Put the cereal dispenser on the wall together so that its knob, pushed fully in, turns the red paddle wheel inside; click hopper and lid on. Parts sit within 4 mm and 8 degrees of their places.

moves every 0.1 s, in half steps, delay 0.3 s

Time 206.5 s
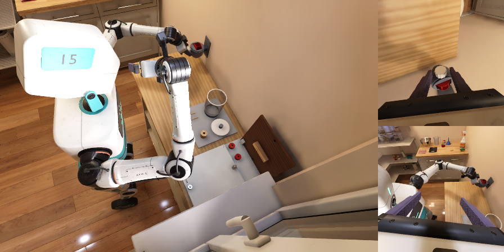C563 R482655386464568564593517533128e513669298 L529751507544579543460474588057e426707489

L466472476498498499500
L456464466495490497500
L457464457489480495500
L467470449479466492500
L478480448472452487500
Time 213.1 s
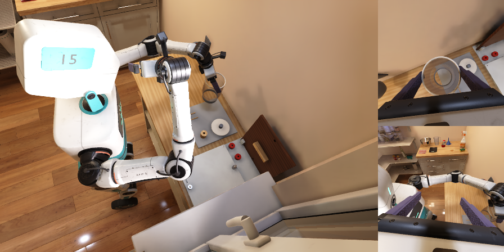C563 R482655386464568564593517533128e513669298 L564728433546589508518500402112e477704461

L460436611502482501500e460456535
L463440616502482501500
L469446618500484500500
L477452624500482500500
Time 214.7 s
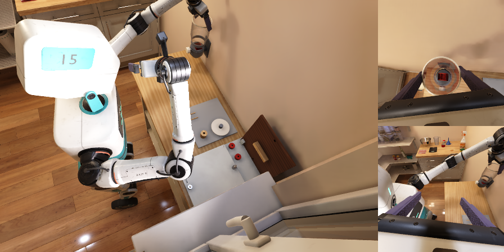C563 R482655386464568564593517533128e513669298 L545705515537589528560500420112e459685476

hold
L500514500498500499500
L498528499
L497530500
L498524499
L501522498
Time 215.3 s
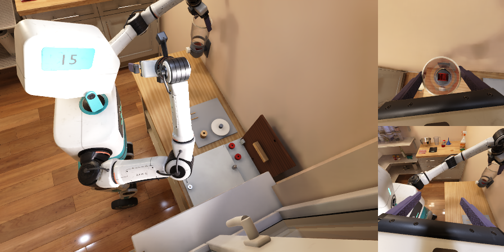C563 R482655386464568564593517533128e513669298 L545708514537589527560500420112e458687477

L500518500
hold
L499514502
L499514502496498502500
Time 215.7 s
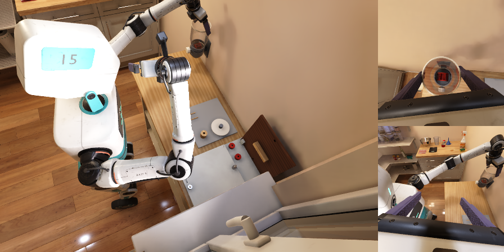C563 R482655386464568564593517533128e513669298 L545712514538588528560500420112e457690478

hold
L499514502
hold
L499508502
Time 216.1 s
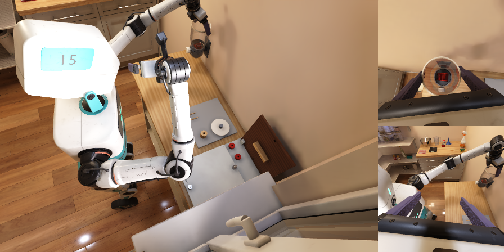C563 R482655386464568564593517533128e513669298 L545712514538588528560500420112e457690478

L499502502
hold
L502502501
L500502503
L498500503
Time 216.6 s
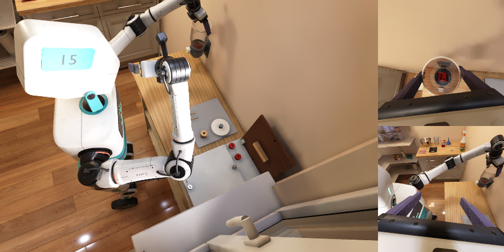C563 R482655386464568564593517533128e513669298 L545712514537589528560500420112e457690478

L496500502500500500500
L496500499
L496498495
L499498494
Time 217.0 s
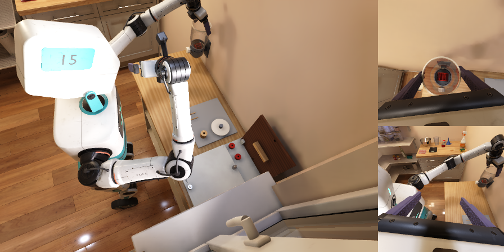C563 R482655386464568564593517533128e513669298 L545712515537589527560499420112e458689478

L503500495
L505500496
L504498501
L503498502
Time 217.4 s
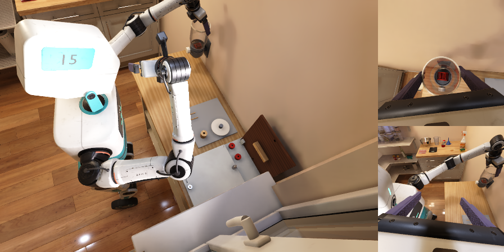C563 R482655386464568564593517533128e513669298 L545712514537589528560500420112e457690478

L500504500
L498510499
L498510499
hold
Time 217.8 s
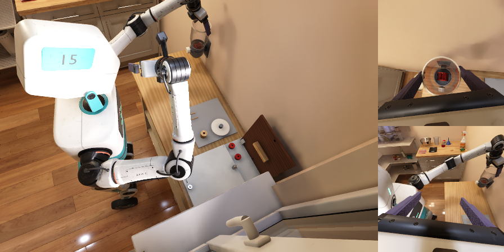C563 R482655386464568564593517533128e513669298 L545713515536589527560500420112e458689478

hold
L500514503
L502524504
L503536507
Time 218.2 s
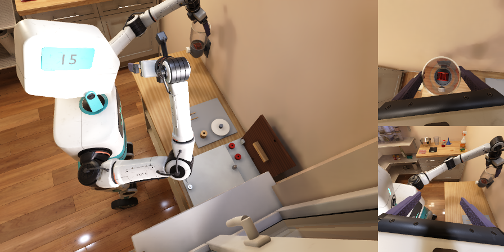C563 R482655386464568564593517533128e513669298 L545714514537589528560500420112e457690479

L503546510
L503556510
L502562511
L502558511
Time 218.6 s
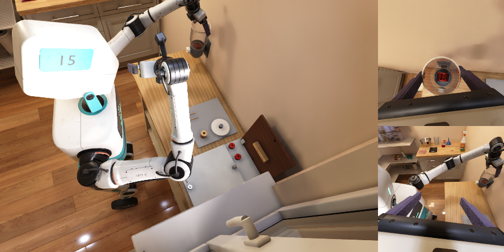C563 R482655385465568564593517533128e513669298 L545714515539588528560499420112e456691479

L502552511
hold
hold
L501528506
